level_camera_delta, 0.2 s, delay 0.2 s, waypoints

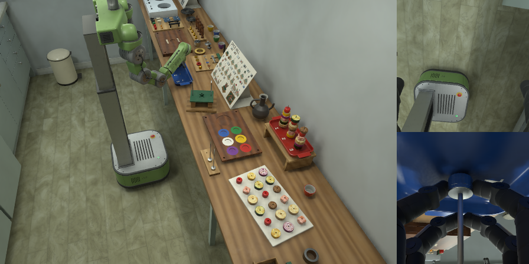R -169 1257 1982, -29 82 49, -86 0 -52, 18, tips 18 -19 147, 18 15 145, -18 6 142, -18 -6 142. L -631 1208 2402, 0 100 0, 92 0 38, 126, tips 18 74 147, 18 -74 147, -18 -74 147, -18 74 147. Base. Camera 2141, 0 71 70, 100 0 0

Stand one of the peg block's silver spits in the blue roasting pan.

R511501499500603500485t501512496i500486494m500496498r500504498 L500500500500500500500 B500500500
